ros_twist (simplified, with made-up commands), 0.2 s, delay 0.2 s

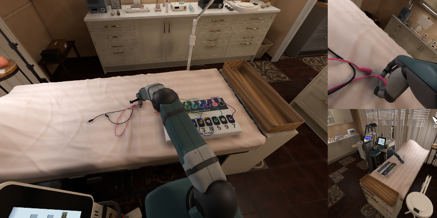R 779 178 -1, 0 9 -100, 100 9 0, 4, tips 18 31 106, 19 54 107, 7 45 63. Base. Head -12 49. Camera 16 157 798, 64 -14 -75, -21 -98 0

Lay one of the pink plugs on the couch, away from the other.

twist: {linear: {x: -0.005, y: 0.001, z: 0.153}, angular: {x: -0.04, y: 0.01, z: 0.07}}
gripper: {position: 0.001}
thumb: {thumb_x: 0.000, thumb_y: 0.000, thumb_z: 0.000}
index: {index_x: 0.000, index_y: 0.000, index_z: 0.000}
middle: {middle_x: 0.000, middle_y: 0.000, middle_z: 0.000}
cmd_vel: {linear: {x: 0.000, y: 0.000}, angular: {z: 0.00}}
head: {pan: 0.00, tilt: 0.00}
